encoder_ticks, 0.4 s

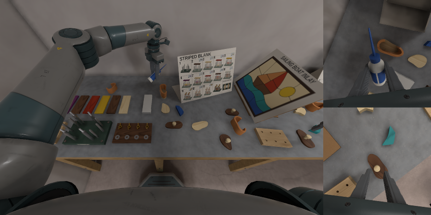R joints 105 98 -107 82 -92 87 34, 365 -794 86, 0 0 -100, -76 -65 0, 36. L joints 97 9 -100 58 -80 86 -5, 748 41 142, 0 0 -100, -80 -60 0, 37. Torso joints 744. Base. Head 0 52. Camera 131 -4 582, 62 0 -79, 0 -100 0
3237,3161,835,2977,1006,3042,2433,36,3148,2148,909,2711,1140,3022,1994,37,744,0,0,2048,2048,2636

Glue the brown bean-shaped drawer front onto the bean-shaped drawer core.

3220,3149,757,2963,1027,2948,2431,36,3149,2149,909,2711,1141,3024,1994,27,742,0,0,2048,2047,2636
